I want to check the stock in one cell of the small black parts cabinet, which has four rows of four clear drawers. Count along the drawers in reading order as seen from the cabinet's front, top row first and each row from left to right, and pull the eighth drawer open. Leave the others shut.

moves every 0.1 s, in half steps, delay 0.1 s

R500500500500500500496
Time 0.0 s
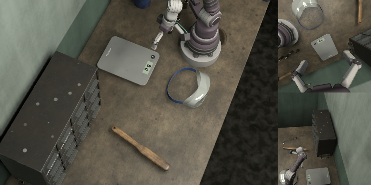C564 R535850473487599498442491419092e573815501

R495504498495504498500
R486510493485512496491
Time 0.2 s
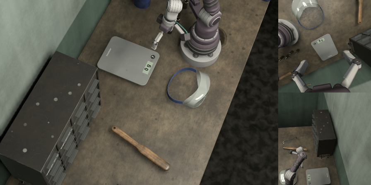C564 R535851473487599498442490419088e573815501

R474518485475518493500
R464522479466524493494
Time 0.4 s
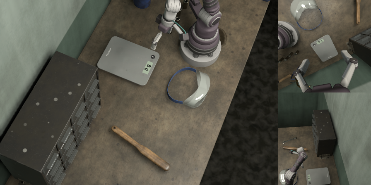C564 R534852472489599493438487422082e572815501

R458522468461526495500
R454520461457528497494
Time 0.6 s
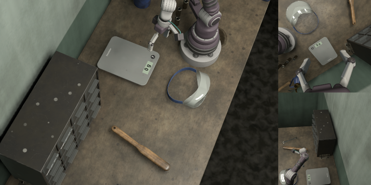C564 R530854470490598483433481428079e571815501

R453518453455528502500
R450516446454528505493
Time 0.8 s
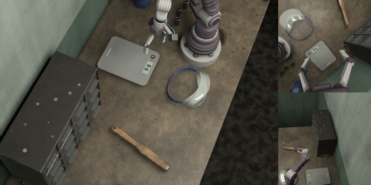C564 R527855466489595472427473437074e570815501

R445516435455528513500
R438516429460530518494
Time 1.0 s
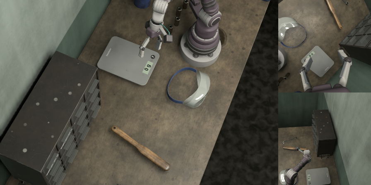C564 R523857462484591462423464446069e570816500

R436522423467532523500
R436528423474534529494
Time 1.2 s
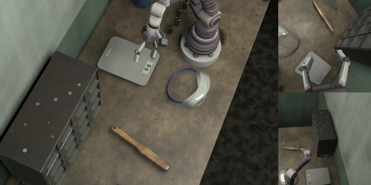C564 R518858455476586454421455457065e569816499

R440534428483536536500
R444540437494536540493
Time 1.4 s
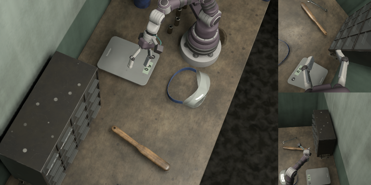C564 R513861449465580452422446468060e569817496

R451542447501534543500
R457540458506532543494
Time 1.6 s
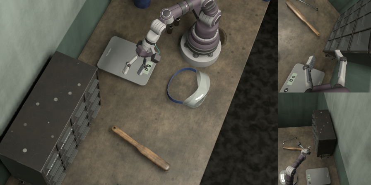C564 R509863446455577454424440474055e569817494

R464534468509532544500e511524436
R469530474510530543494
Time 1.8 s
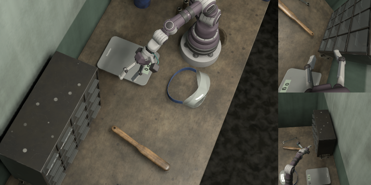C564 R505867442440570462431430481051e570819488

R471524480509528546500
R475520483508526547494
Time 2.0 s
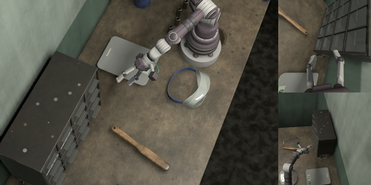C564 R502870440429563469439423484046e571822482

R478516486506524548500
R479512487502524549500
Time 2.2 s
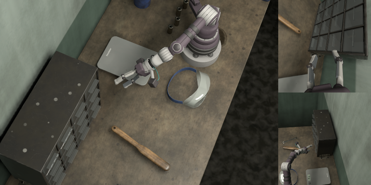C564 R500871439419554476448416486041e572825477

R483510486498520551500
R485510487497516552500e504564446
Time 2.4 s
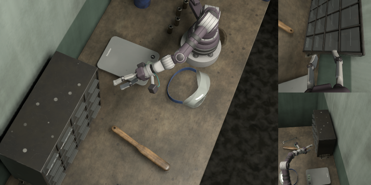C564 R499872438411542481459409489041e573830472

R490512487494512551500
R490514487489508551500
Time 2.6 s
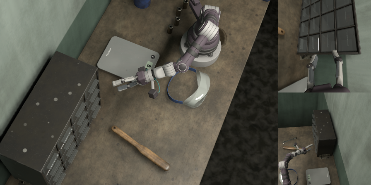C564 R498873437405529484472404492041e573835468

R493518488489502549500e491582460
R495522489486498543500e488580468
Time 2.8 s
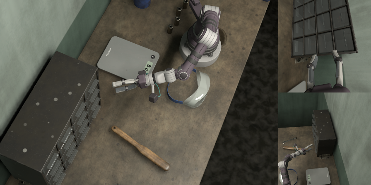C564 R497874436402515485486401495041e573841465

R498520495490496533500
R499514498493498518500
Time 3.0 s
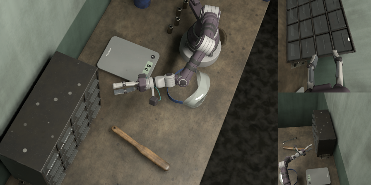C564 R497876435401506484494400498041e572844463

hold
hold
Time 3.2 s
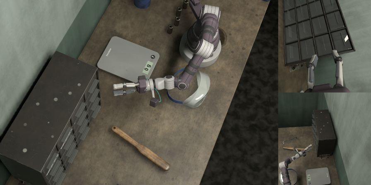C564 R497877435401500484500400500041e571849462

hold
R497500499
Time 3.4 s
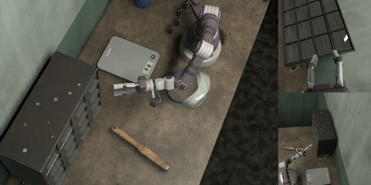C564 R497877435401500484500400500041e571850462

R480500494
R459500487500500500493
R443500484
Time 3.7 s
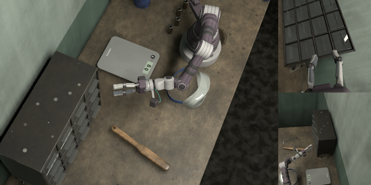C564 R495877435401500484500400500041e570851462

R437502482502500499484
R441502485
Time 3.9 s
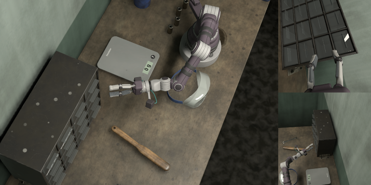C564 R491877433401500484500400500040e567854462

R447502488502500499481
R457500491
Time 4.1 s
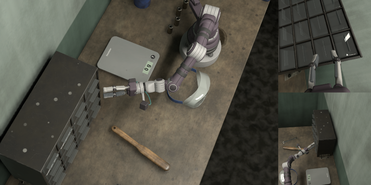C564 R487877432401500484500400500030e565855463

R466500493
R481500495
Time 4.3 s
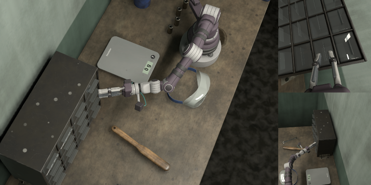C564 R482877431401500484500400499019e562860464

hold
hold
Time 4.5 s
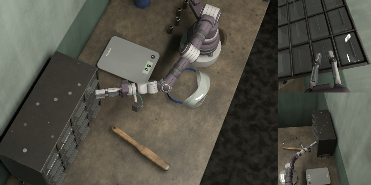C564 R481877431401500484500400499019e561860464

R498500501500500500481
hold
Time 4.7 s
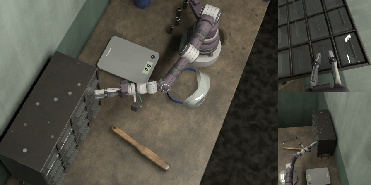C564 R481877431401500484500400499019e561861464

R500500500
hold
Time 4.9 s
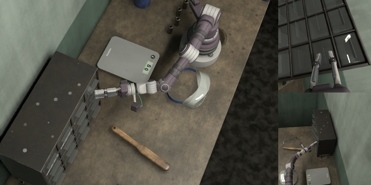C564 R480877431401500484500400499015e561861465

hold
hold
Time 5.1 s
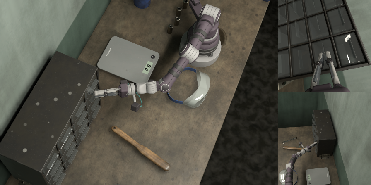C564 R480877431401500484500400500003e561861465

hold
hold
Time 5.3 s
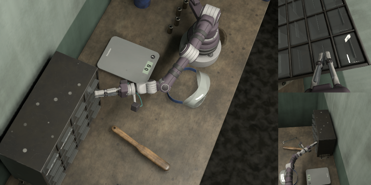C564 R480877431401500484500400500002e561861465

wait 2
R513502494
R527502488
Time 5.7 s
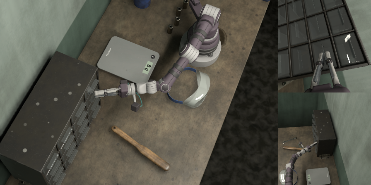C564 R481877431401500484500400500002e561861464

R549502478
R568502470
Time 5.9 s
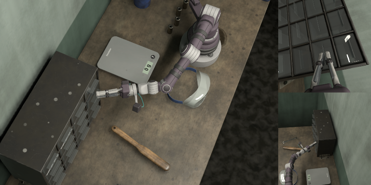C564 R484877430401500484500400500002e563860463

R582502464
R590502460
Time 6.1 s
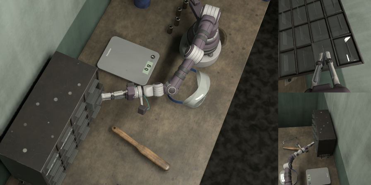C564 R490877427401500484500400500002e566859462

R591502458
R585502460
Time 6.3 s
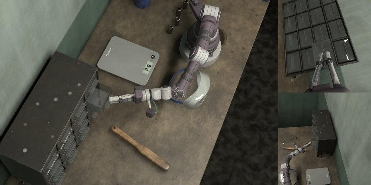C564 R497877424401500484500400500002e571859461

R573502468
R557502475500498500500
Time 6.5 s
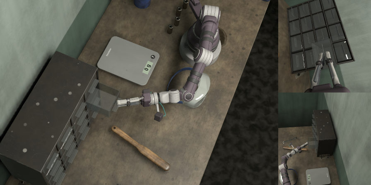C564 R502877422401500484500400500002e573859460

R535502485
hold
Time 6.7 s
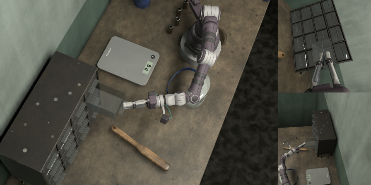C564 R507877419401500484500400500002e576861460

hold
hold
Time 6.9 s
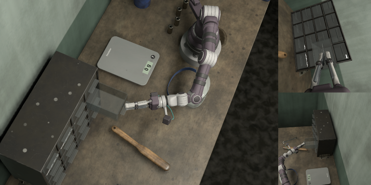C564 R508877419401500484500400500002e577861459

hold
R502502499500500500512
hold
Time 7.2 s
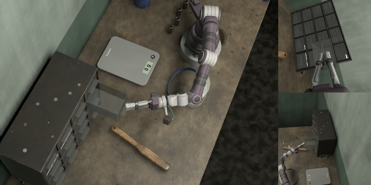C564 R508877419401500484500400500002e577861460

hold
hold
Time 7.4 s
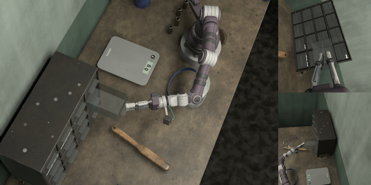C564 R508877419401500484500400500013e577861459

hold
hold
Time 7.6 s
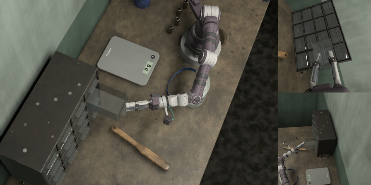C564 R508877419401500484500400500018e577861459

R501500502500498500528
R512500508500490500500
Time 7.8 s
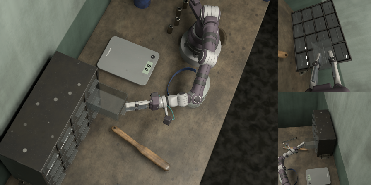C564 R508877419401500484500400500021e577861459

R527500517500478500540e508426508
R543494527501468493540e504392518
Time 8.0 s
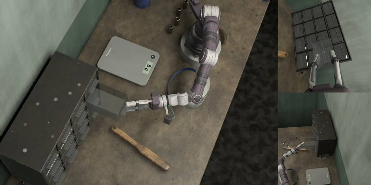C564 R509877420402500481500400500032e577860459

R553488536504460485540e494376536
R556482543507460475540e485368555
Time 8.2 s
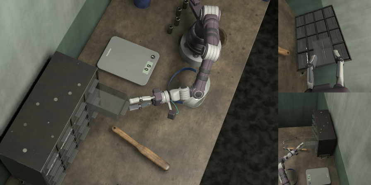C564 R513876423405503470498400499054e578847462

R554476548510462467538e482370573
R547474547512470464500
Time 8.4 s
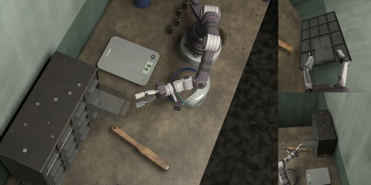C564 R517875426409511460490401496072e576836466

R538474542512476464500
R526482530512484473500
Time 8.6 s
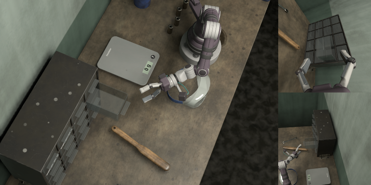C564 R521872430414521454480402492089e576828474

hold
hold
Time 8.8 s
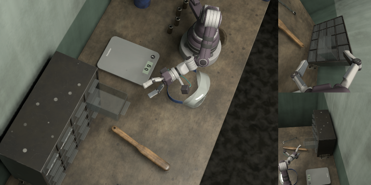C564 R522871432417528452475404488092e576823478

hold
hold
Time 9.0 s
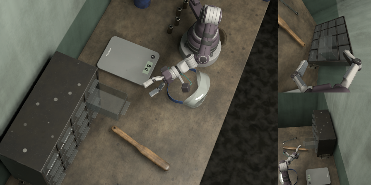C564 R522871432417529452474404487092e576823479

hold
hold
